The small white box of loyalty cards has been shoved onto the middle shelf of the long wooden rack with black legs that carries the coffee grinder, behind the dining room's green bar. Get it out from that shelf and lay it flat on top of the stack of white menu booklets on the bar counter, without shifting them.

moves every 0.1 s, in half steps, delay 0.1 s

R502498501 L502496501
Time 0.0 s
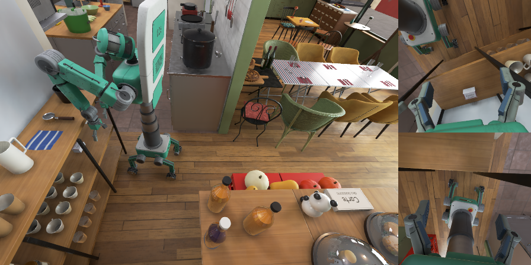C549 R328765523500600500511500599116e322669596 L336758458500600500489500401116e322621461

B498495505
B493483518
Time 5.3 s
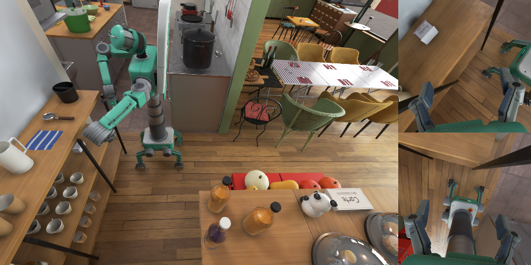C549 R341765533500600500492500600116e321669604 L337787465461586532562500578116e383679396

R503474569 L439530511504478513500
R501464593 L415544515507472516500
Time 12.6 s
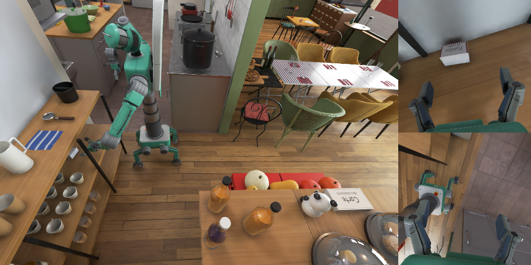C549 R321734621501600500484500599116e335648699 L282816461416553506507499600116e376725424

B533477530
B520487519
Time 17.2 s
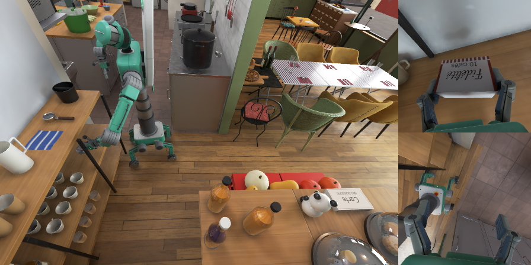C549 R300734621501600500475500597116e306647699 L284811461415553499499500600095e377723426

L587446555e547484476
L585446556e542486480
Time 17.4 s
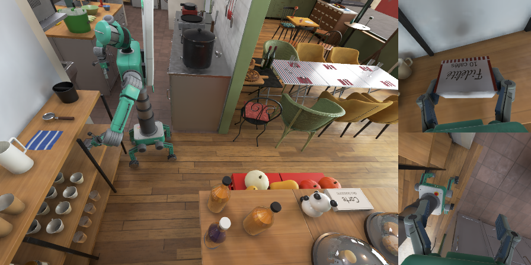C549 R300734621501600500475500597116e306647699 L293806467415553499499500600095e382721422

L585446556e537488483
L585448556e534492487
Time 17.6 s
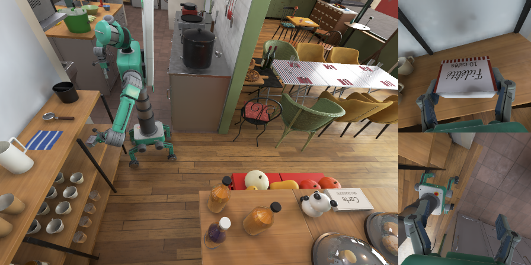C549 R300734621501600500475500597116e306647699 L302800472415553499499500600095e386719420

L581448554e532494491
L576452550e530496494
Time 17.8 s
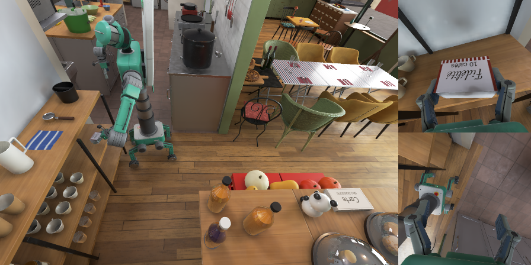C549 R300734621501600500475500597116e306647699 L311795478415553499499500600095e390718418

L564458542e524500496
L547470531
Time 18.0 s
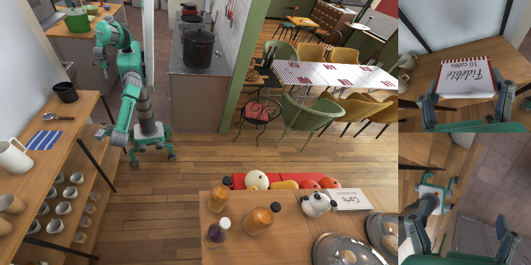C549 R300734621501600500475500597116e306647699 L319790483415553499499500600095e393718418

L527482518
L512490507
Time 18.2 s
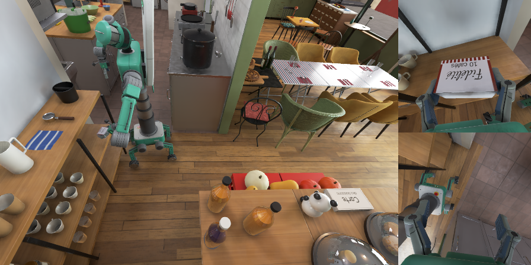C549 R300734621501600500475500597116e306647699 L323788486415553499499500600095e395718418

hold
hold
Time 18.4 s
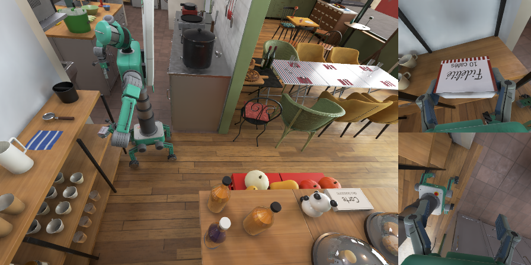C549 R300734621501600500475500597116e306647699 L323787486415552499499500600095e396718418

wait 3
L500500500
hold
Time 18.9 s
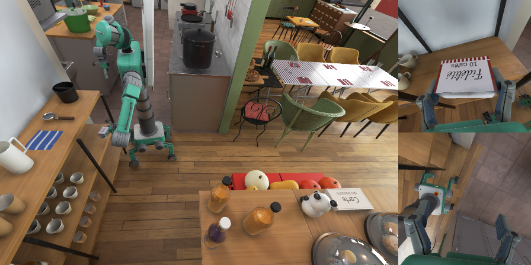C549 R300734621501600500475500597116e306647699 L323787486415552499499500600095e396718418

hold
hold
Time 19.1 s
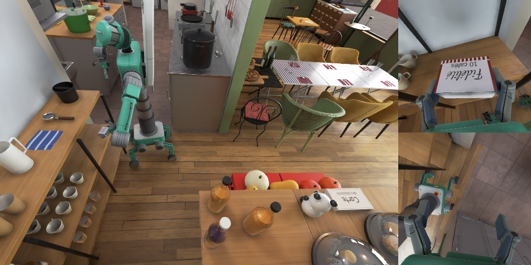C549 R300734621501600500475500597116e306647699 L323788486415552499499500600095e396718418

E502492
E509469
E519435
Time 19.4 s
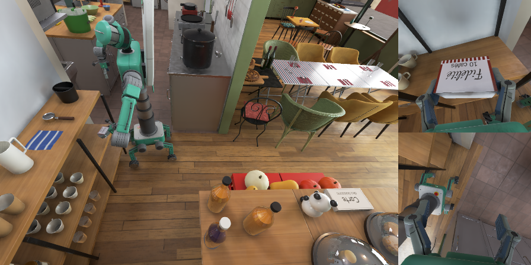C549 R300734621501600500475500597116e306647699 L323788486415552499499500600095e396718418

E530402
E536380
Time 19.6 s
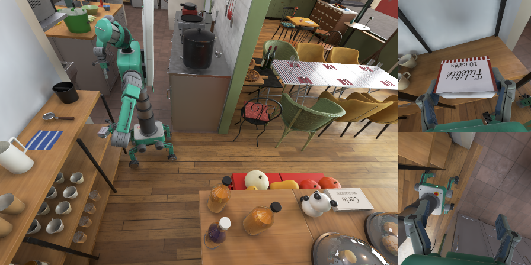C549 R300734621501600500475500597116e306647699 L323788486415552499499500600095e396718418

E538375
E534388
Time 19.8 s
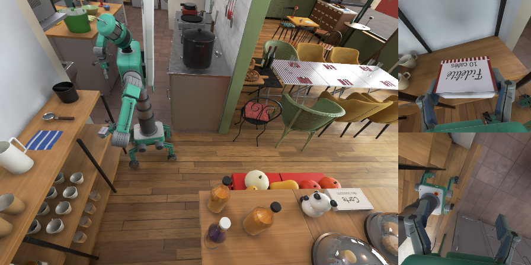C549 R300734621501600500475500597116e306647699 L323788486415552499499500600095e396718418

E525417
hold
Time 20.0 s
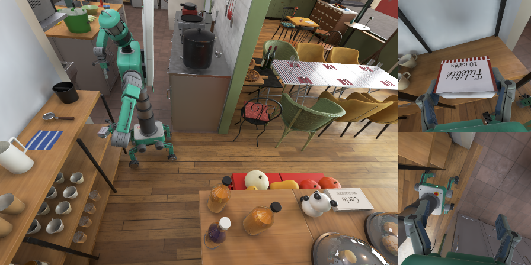C549 R300734621501600500475500597116e306647699 L323788486415552499499500600095e396718418

hold
hold
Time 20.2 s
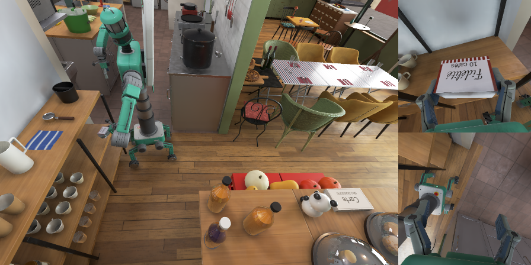C549 R300734621501600500475500597116e306647699 L323788486415552499499500600095e396718418

hold
hold
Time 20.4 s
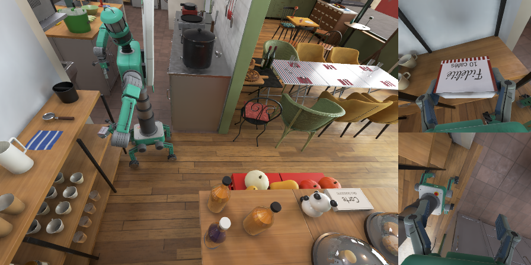C549 R300734621501600500475500597116e306647699 L323788486415552499499500600095e396718418

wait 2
B499501501
B496504505
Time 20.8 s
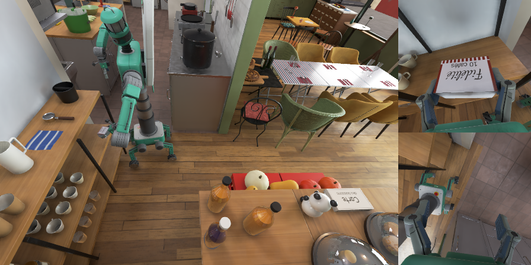C549 R300734621501600500475500597116e306647699 L323788486415552499499500600095e396718418

B491510511
B485517518
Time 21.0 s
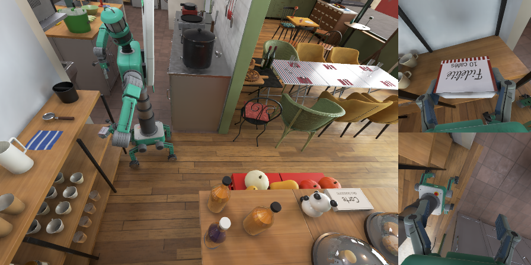C549 R301734620501600500474500597116e306647698 L325788485415553498498500600095e397718417

L505498496 B480524525
B475529532
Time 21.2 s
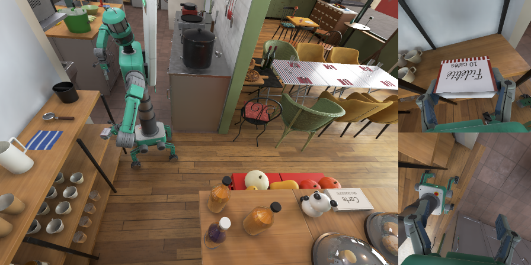C549 R303734615501600500472501596116e306647693 L331787481415553496495500600095e404718415

B470534537
B465538542
